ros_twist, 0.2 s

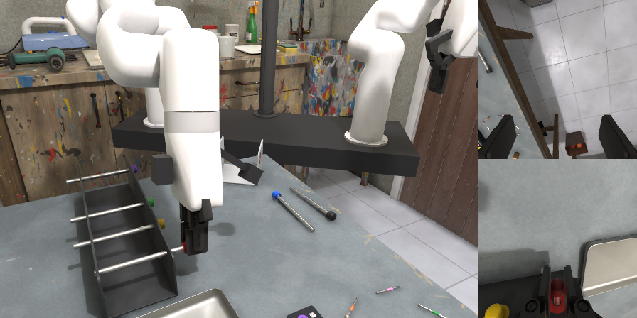R 726 8 68, 26 6 -96, 76 61 25, 15. L 449 406 247, 0 0 -100, -40 92 0, 89. Camera 1121 154 389, -88 -18 -43, -21 98 1

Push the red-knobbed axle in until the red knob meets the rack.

right_twist: {linear: {x: 0.021, y: -0.029, z: -0.001}, angular: {x: 0.00, y: 0.00, z: 0.00}}
right_gripper: {position: 0.000}
left_twist: {linear: {x: 0.000, y: 0.000, z: 0.000}, angular: {x: 0.00, y: 0.00, z: 0.00}}
left_gripper: {position: 0.089}
